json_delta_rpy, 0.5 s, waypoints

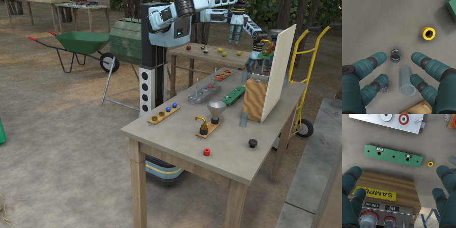R 505 -85 1171, 0 0 -100, -22 97 0, 102, tips 19 -59 132, 19 60 132, -19 60 132, -19 -60 132. L 570 164 941, -1 0 -100, -67 -74 0, 33, tips 19 24 131, 19 -25 131, -19 -24 131, -19 25 131. Base. Camera 1026 -1556 1481, -47 75 -46, 84 54 3

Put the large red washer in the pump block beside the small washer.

{"right": {"position": {"x": -60.3, "y": 86.3, "z": -84.6}, "rotation": {"roll": -0.4, "pitch": -0.1, "yaw": 2.6}, "grip": 0.60, "thumb": {"thumb_x": 0.0, "thumb_y": 15.2, "thumb_z": -0.5}, "index": {"index_x": 0.0, "index_y": -20.7, "index_z": -0.4}, "middle": {"middle_x": 0.0, "middle_y": -20.7, "middle_z": -0.4}, "ring": {"ring_x": 0.0, "ring_y": 20.7, "ring_z": -0.4}}, "left": {"position": {"x": 8.2, "y": 6.2, "z": -7.5}, "rotation": {"roll": -0.3, "pitch": -0.4, "yaw": 2.0}, "thumb": {"thumb_x": 0.0, "thumb_y": 0.1, "thumb_z": 0.0}, "index": {"index_x": 0.0, "index_y": 0.5, "index_z": -0.1}, "middle": {"middle_x": 0.0, "middle_y": -0.1, "middle_z": -0.1}, "ring": {"ring_x": 0.0, "ring_y": -0.4, "ring_z": -0.1}}, "base": {"forward": -0.1, "left": -0.1, "turn_left": 0.0}}
